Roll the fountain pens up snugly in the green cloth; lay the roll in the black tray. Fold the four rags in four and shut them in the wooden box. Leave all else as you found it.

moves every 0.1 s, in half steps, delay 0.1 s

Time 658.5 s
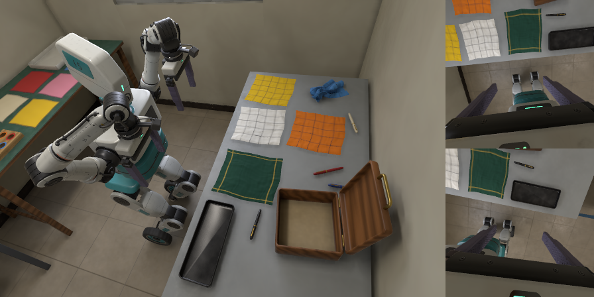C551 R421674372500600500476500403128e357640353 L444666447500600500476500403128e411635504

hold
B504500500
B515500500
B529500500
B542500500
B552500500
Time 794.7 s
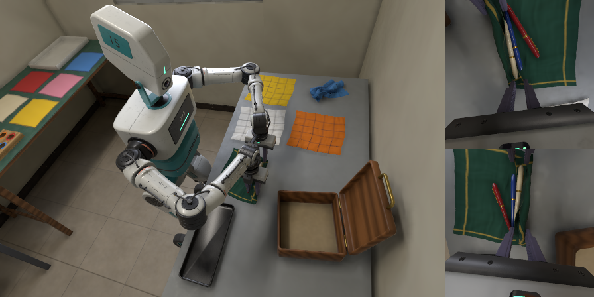C551 R500761393501600500592499460030e456679334 L512764437500600500408500540022e506694512

R500500500500500500495 L500500500500500500497
hold
R500500500500500500496
hold
hold
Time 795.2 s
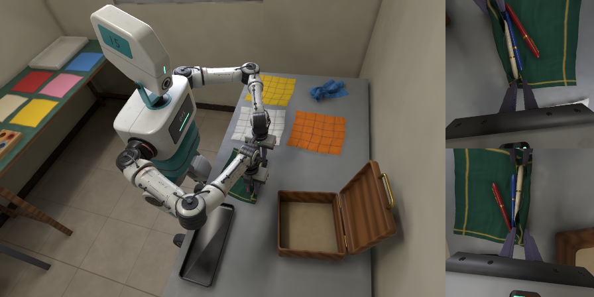C551 R500761393501600500592499460021e456679334 L512764437500600500408500540016e506694512

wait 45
R500500500500500500495 L500500500500500500495
hold
hold
L500500500500500500497
hold
L500500500500500500504
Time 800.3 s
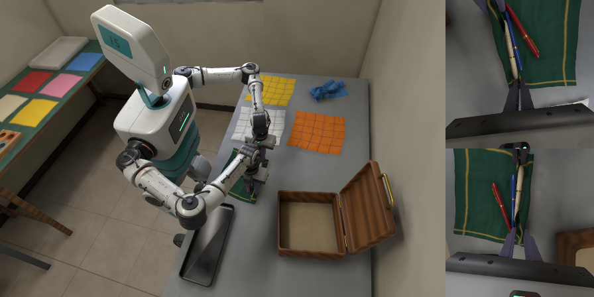C551 R500761393501600500592499460021e456679334 L512764437500600500408500540006e506694512

hold
R500500500500500500497
hold
R500500500500500500497
hold
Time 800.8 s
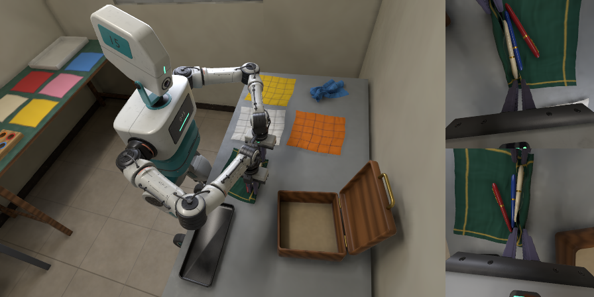C551 R500761393501600500592499460013e456679334 L512764437500600500408500540010e506694512

hold
R500500500500500500497 L500500500500500500497
hold
hold
hold
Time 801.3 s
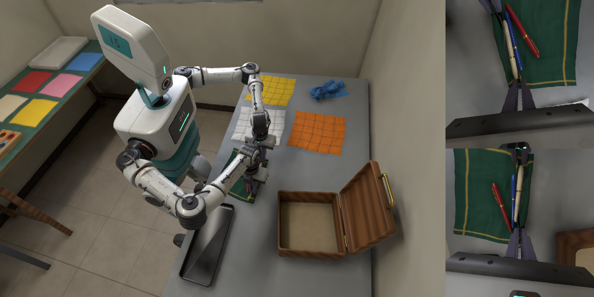C551 R500761393501600500592499460007e456679334 L512764437500600500408500540010e506694512

hold
hold
R500500500500500500497 L500502500500500500497
hold
L500500500
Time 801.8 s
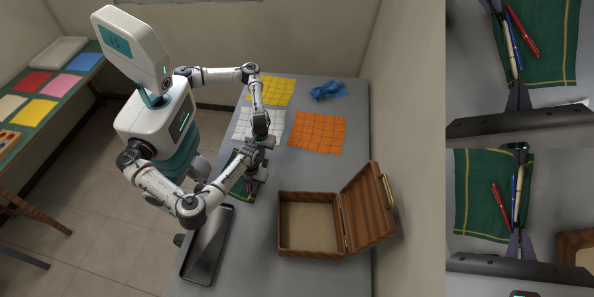C551 R500761393501600500592499460007e456679334 L512765437500600500408500540002e506694512

hold
hold
L500500500500500500505
hold
hold
hold
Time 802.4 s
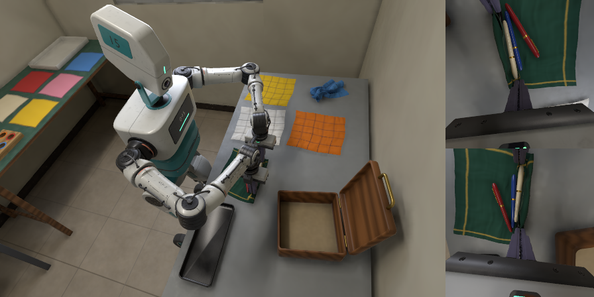C551 R500761393501600500592499460003e456679334 L512764437500600500408500540002e506694512

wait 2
R502496498 L502496500e501492496
R503494497502500502500 L506488501502500502500e502484498
R505492495 L510482500501500504500e503486497
R508490493502500502500 L513480499503500505500
R509490494501500504500 L515480499503500507500
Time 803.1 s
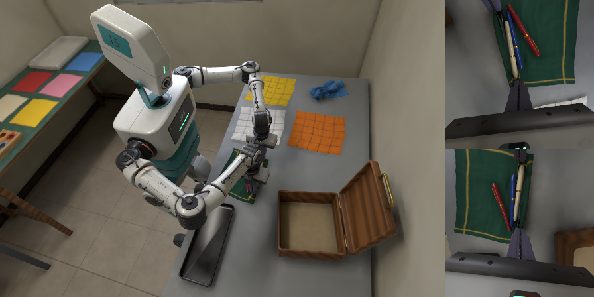C551 R500760393499600501592501460003e456679334 L513762437499600500408498540002e507692511

R510496492503500507500 L517484497505500507500
R510500492503500507500 L517492497504500509500
R510500492503500507500 L517496495504500511500
R510502492503500505500 L519496496506500509500
R510502492503500505500 L517498495506500509500
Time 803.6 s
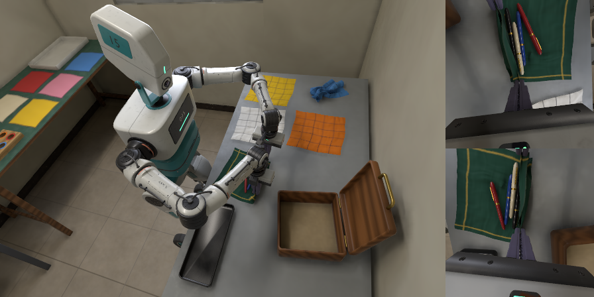C551 R503759391494600503591507460003e457679335 L518759436490599504409489540002e507691507

R512502490503500507500 L519498496506500509500
R512504492503500507500 L519500496506500511500
R512506492501500506500 L522506494504500511500
R514508493501500506500 L522510494504500509500
R511510494501500504500 L522514494505500507500
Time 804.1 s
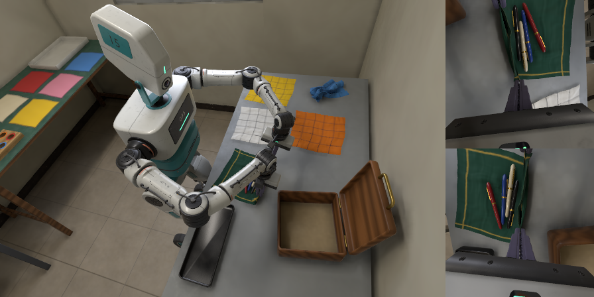C551 R507760389488599506591513460003e458681337 L523759434479597508411478539002e508691498

R509512494501500504500 L519516496505500507500
R509510496 L513514497505500505500
R507506497500500502500 L511510498
R503502497 L506504499502500500500
hold
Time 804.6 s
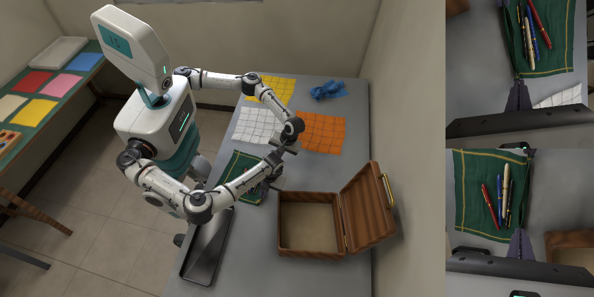C551 R509762388484599507590517461003e460683339 L527762433473596512412471538002e507693490

hold
hold
hold
R498500498500500500510 L500500500500500500512
R498500498500500500507
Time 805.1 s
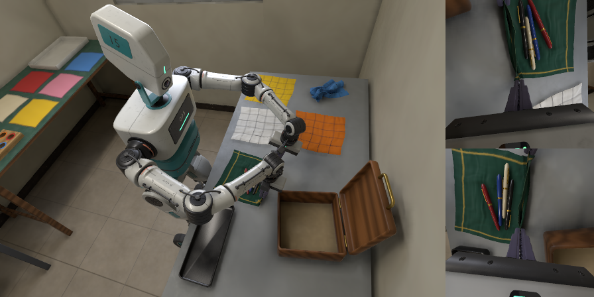C551 R509762388484599507590517461003e460683339 L527762433473596512412470538002e507693489

hold
hold
L500500500
hold
hold
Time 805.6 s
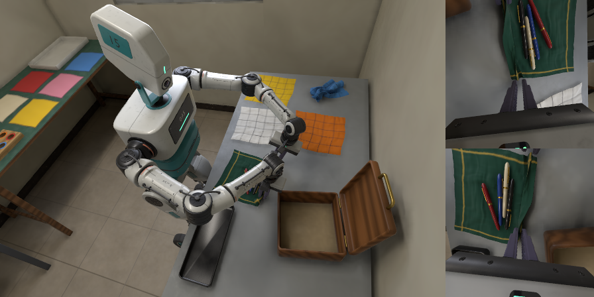C551 R509762387484599507590517461010e460683339 L527762433473596512412470538014e507693489

hold
R502500500500500500510 L500500500500500500513
hold
hold
hold
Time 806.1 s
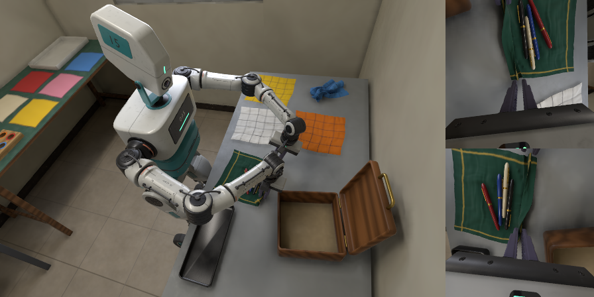C551 R510762388484599507590517461010e460683339 L527762433473596512412470538015e507693489

hold
hold
R500500500500500500510 L500500500500500500513
hold
hold
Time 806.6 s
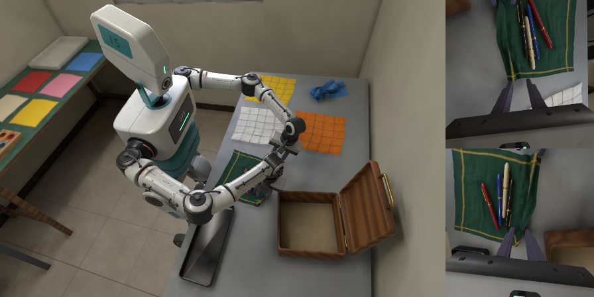C551 R509762388484599507590517461030e460683339 L527762433473596512412470538040e507693489

hold
R500498500 L500496500
R500494500 L500490500498500498500
R498486500498500498500 L498482500497500495500
R498480502497500495500 L497476497497500493500
R498476502497500493500 L495470497496500491500
